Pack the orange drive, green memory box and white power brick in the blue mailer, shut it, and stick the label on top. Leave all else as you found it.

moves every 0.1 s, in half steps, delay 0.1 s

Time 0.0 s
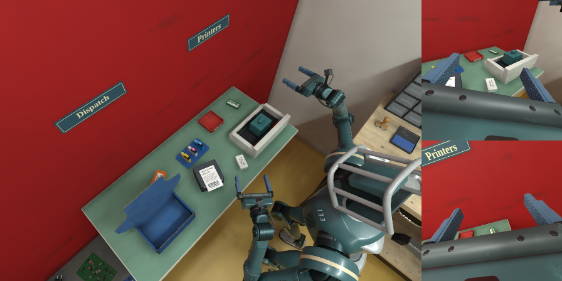C558 R590694460431507572572504569110e670750439 L541727349489507599599514510110e545787256

hold
E511501
E536502
E568504
E592506
E597507
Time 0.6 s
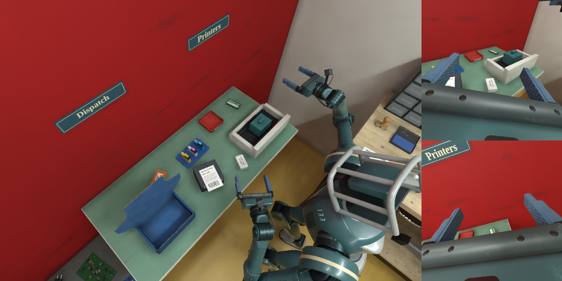C558 R590694460431507572572504569110e670750439 L541727349489507599599514510110e545787256

E579506
hold
hold
hold
hold
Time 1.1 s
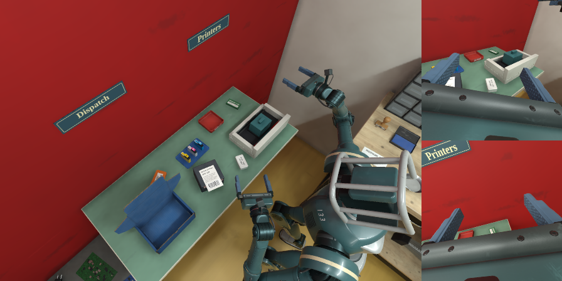C558 R590694460431507572572504569110e670750439 L541727349489507599599514510110e545787256

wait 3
R500498500 L500498500
R500492500e500492500 L500492500e500492500
R500482500e500482500 L500482500e500482500
R500472500e500472500 L500472500e502472499
R500462500e500462500 L500462500e500462500
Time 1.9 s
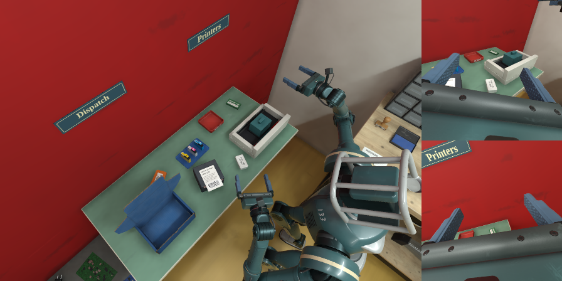C558 R590692460431507572572504569110e670747439 L541725349489507599599514510110e544785256

R500452500e501452502 L500452500e496454502
R500448500e503446501 L500448500e494450505
R500450500e503448501 L500450500e495452504
R500456500e500456500 L500456500e500456500
R500454500e500454500 L500456500e500456500
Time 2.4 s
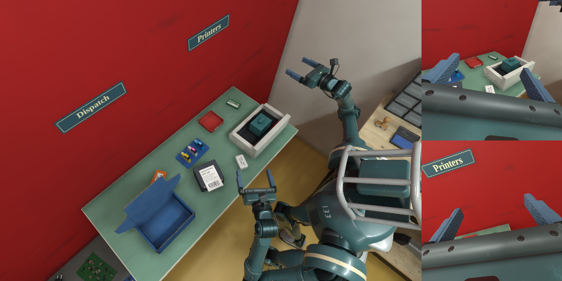C558 R590679460431507572572504569110e670735439 L541712349489507599599513510110e543773257

R500456500e500456500 L500456500e498456501
R500460500e500460500 L500458500e500458500
R500460500e500460500 L500460500e502460499
R500460500e500460500 L500462500e503460497
R500458500e500458500 L500458500e502458499
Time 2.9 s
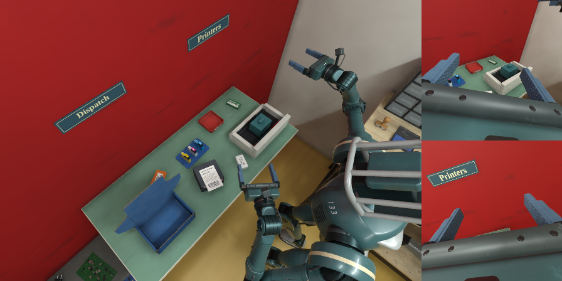C558 R590668460431507572572504569110e670723439 L541701349489507599599513510110e543761257

R500458500e498458501 L500458500e500458500
R500456500e500458500 L500456500e498458501
R500458500e500458500 L500458500e500458500
R500458500e500460500 L500460500e502458499
R500460500e500460500 L500460500e502460499
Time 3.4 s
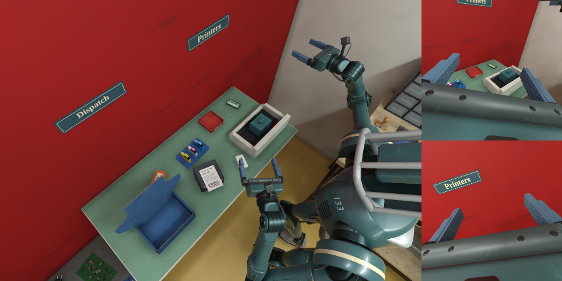C558 R590656460431507572572504569110e670711439 L541689349489507599599514510110e543750257

R500460500e500460500 L500458500e500458500
R500458500e500458500 L500458500e500458500
R500458500e500460500 L500460500e502460499
R500462500e497464499 L500462500e503462497
R500468500e495472498 L500468500e508464494
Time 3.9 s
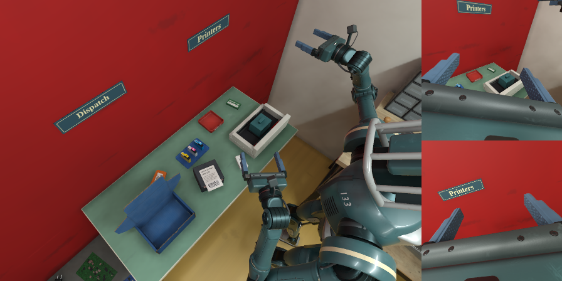C558 R590645460431507572572504569110e670700439 L541678349489507599599513510110e543739257

R500478500e497482497 L500478500e508476494
R500490500 Le505488497
R500498500 L500496500
L500498500
hold
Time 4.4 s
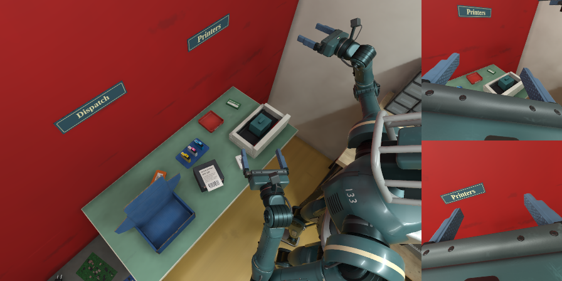C558 R590640460431507572572504569110e669696439 L541673349489507599599513510110e545733255

hold
R487520491500492496470
R470546483500482491500
R458568475500474487500
R451580470502470486500
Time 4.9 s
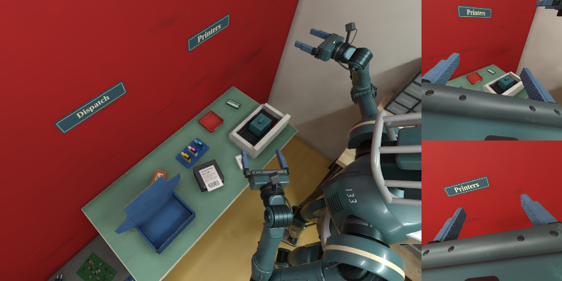C558 R586647457426509566566501575095e668700438 L541673349489507599599514510110e545733256

R446588465503466483500
R446588465503466483500
R446588465503466483500e509540476
R448588464501468482500e512530479
R450590464501468482500e509524482
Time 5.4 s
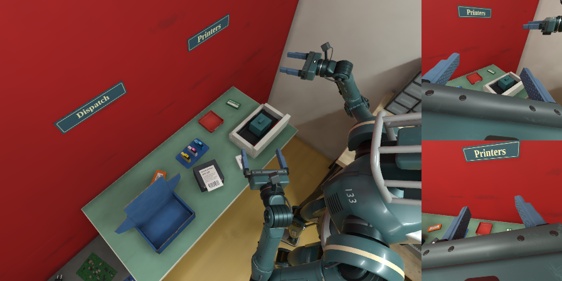C558 R572670448411521541540490591080e667716431 L541673349489507599599514510110e545733256

R451588465501466484500
R451590465503466483500
R451588465502466481500
R454584466501468484500
R458578471502472486500
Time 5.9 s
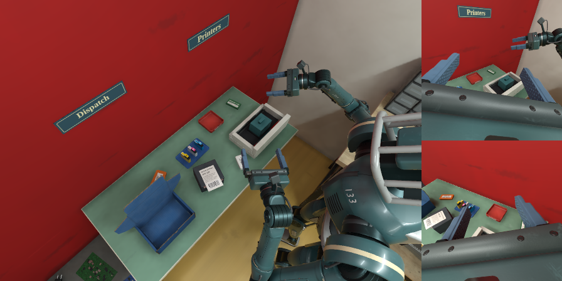C558 R559693438407535514508484598080e669720428 L541673349489507599599514510110e545733256

R469562477501478488500
R479540483500484491500
R490520492
hold
hold
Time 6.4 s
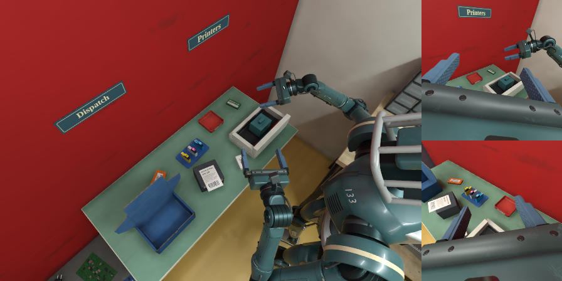C558 R552705433409542500492483598080e667719429 L541673349489507599599513510110e545733256

hold
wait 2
B507502505
B518507514
B531512525
B541516534
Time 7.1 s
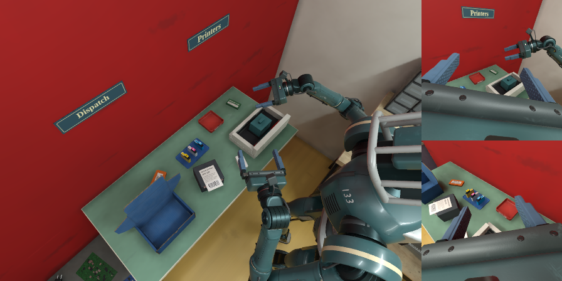C558 R545705432409542498490483598080e662719430 L536673347486507599598514513110e542733254

R495502498 B550519540
B556522545
B558524547
R497500499 B557524547
B554522545
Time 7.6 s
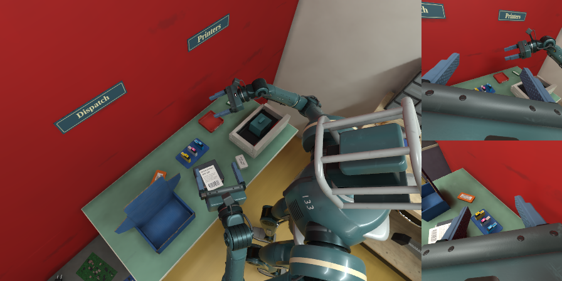C558 R495706416411542483474484595080e615719433 L499673331471508595595513528110e523733242

B548519540
B540515533
B530511524
B517506514
hold
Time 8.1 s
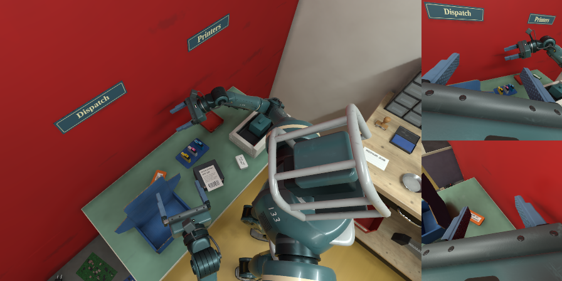C558 R459706399414542472463483591080e572719430 L474673315459507591591513539110e507733228

hold
hold
hold
hold
hold
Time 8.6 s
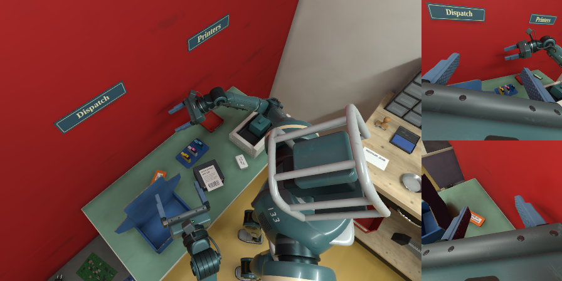C558 R459705398414542472462483591080e570719430 L474673315459507591591513540110e507733227

hold
R493522489502492496500
R483548476503482492500
R474568465505474489500
R471582459506470485500
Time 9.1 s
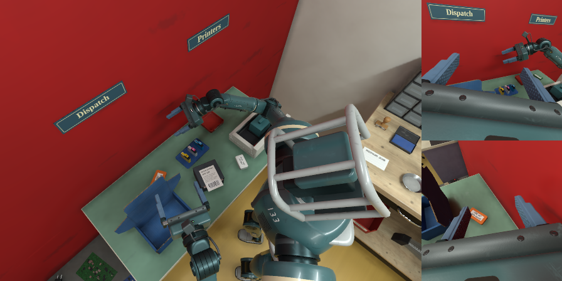C558 R456712395418546465454484587080e568719430 L474673315459507591591513540110e506733227

R468588455508468485500
R470590453508468485500
R470590455506468483500
R470590455506466483500
R471588457508466485500
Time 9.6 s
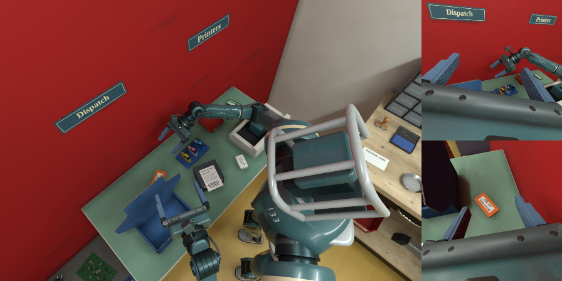C558 R448735382439559447428487568080e555723426 L474673315459507591591514540110e506733227

R471590457508466485500e430522454
R471588457508468485500
R473588457506468483500
R473584459506468485500
R475578463507472487500
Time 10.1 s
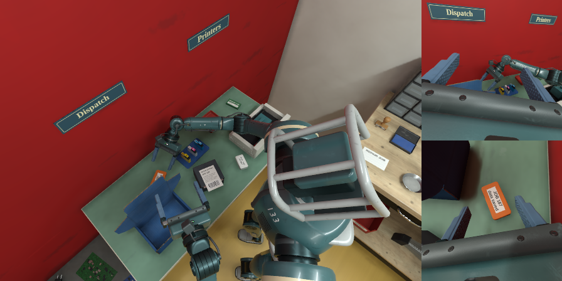C558 R440759370467570436409495541080e535727414 L474673315459507591591514540110e506733227

R481560472507478489500
R488540483505486491500
R495522493
R500508498502498500500
hold
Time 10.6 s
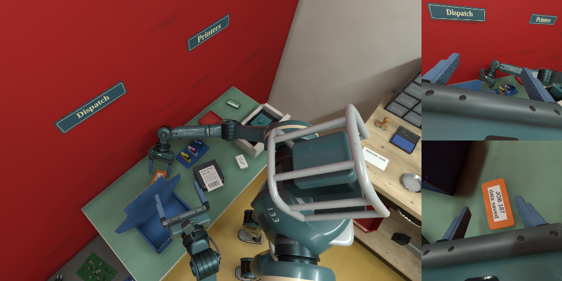C558 R436770365482574435404500527080e522725403 L474673315459507591591513540110e506733227

R500500500500500500500
hold
hold
R490504487
R483510474500498500500
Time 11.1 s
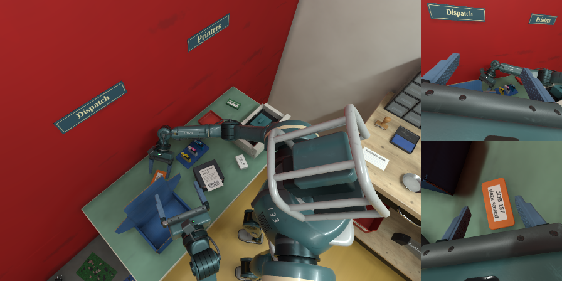C558 R436771365482574435404500527080e522725403 L474673315459507591591513540110e506733227

R480518468
R483522474500498500500
R490528483
R497532490
R500532496
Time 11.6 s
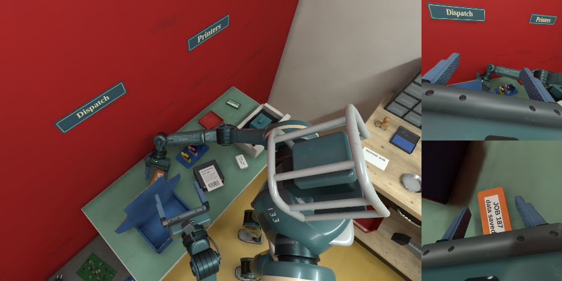C558 R432776358483574435403500525080e516725396 L474673315459507591591513540110e506733227

R500528498
R500516498
hold
hold
R500500502500500500471
hold
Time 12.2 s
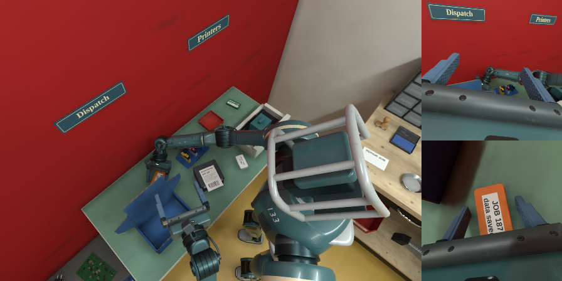C558 R432781357483574435403500525080e515725394 L474673315459507591591514540110e506733227

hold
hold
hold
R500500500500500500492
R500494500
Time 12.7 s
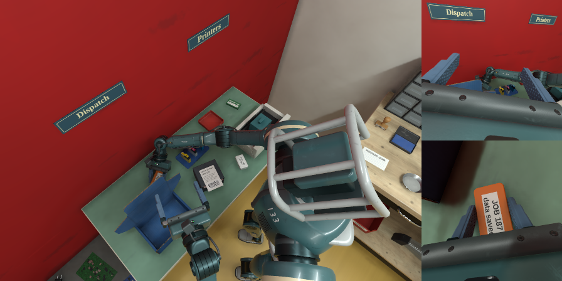C558 R432781358483574435403500525055e515725394 L474673315459507591591513540110e506733227

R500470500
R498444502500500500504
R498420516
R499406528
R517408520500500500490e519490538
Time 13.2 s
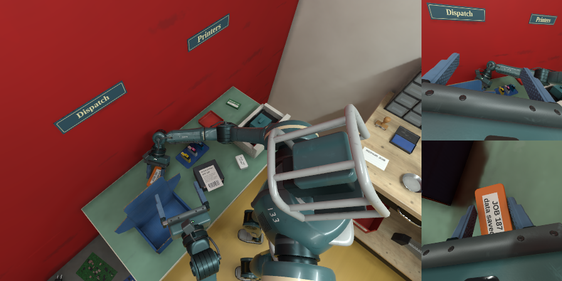C558 R432768360483574435403500525056e517724398 L474673315459507591591513540110e506733227

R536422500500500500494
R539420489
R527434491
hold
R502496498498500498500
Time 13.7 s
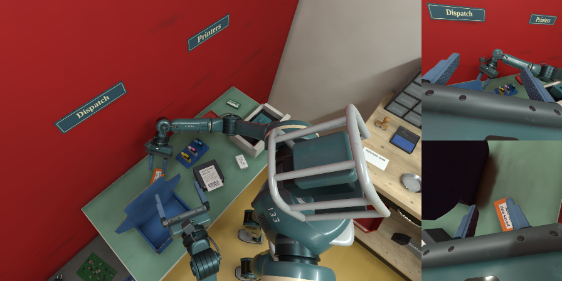C558 R439748360482575436403499525050e522721408 L474673315459507591591514540110e506733227

hold
hold
R497518476500496500530
R491536457500494500500
R486552465500490500500
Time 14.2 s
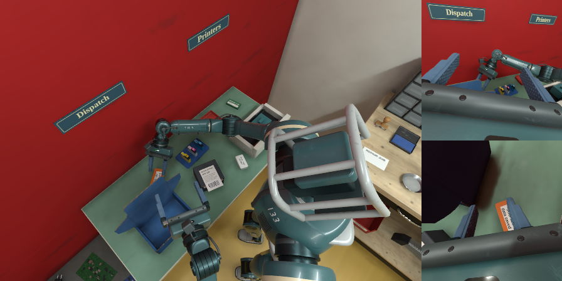C558 R439750357484574435403500524057e522722407 L474673315459507591591514540110e506733227

R485562492500488500500
R481568528500488500500
R481566557500490500500
R485552556500492500500
R489536540502494502500
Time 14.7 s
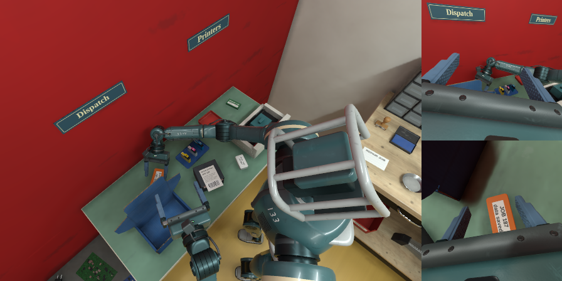C558 R434767362491574433401501514080e515721399 L474673315459507591591514540110e506733227

R494518519
R499508508
hold
hold
R497516492
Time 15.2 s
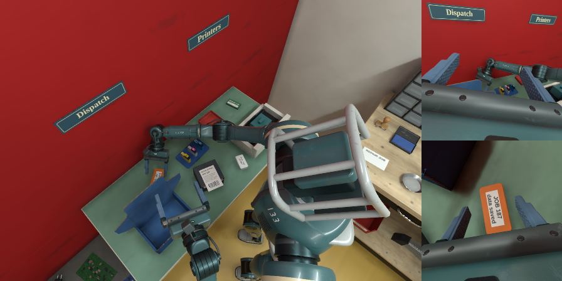C558 R433770365492574434401500512080e512718397 L474673315459507591591514540110e506733227

R496532486
R498538482
R498536482
R498532484
R498526486
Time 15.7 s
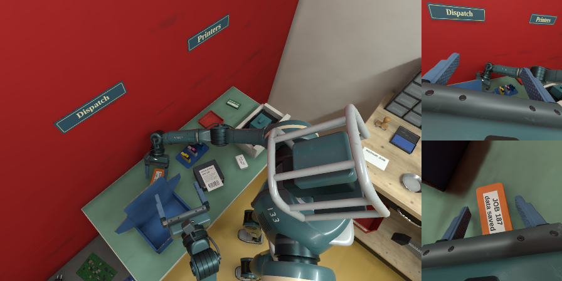C558 R432778361492574434401500512080e510719392 L474673315459507591591513540110e506733227

R499516494
hold
hold
hold
hold
R500500500500498498470
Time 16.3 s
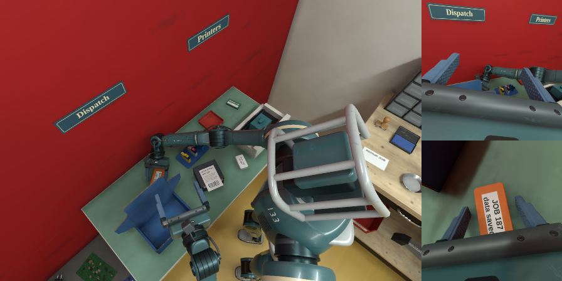C558 R432781360492574434401499512080e508719389 L474673315459507591591514540110e506733227

hold
R500498498500500500500
hold
hold
hold
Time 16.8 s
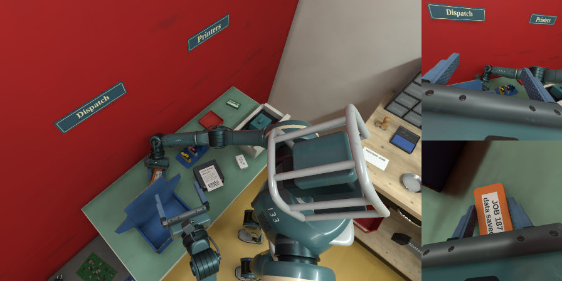C558 R432781360492574434401500511056e508718389 L474673315459507591591514540110e506733227

R498496500
R498472500500500500493
R500442500500500500504
R512418503
R526408497498500500500
R529424474498502500500e537520536
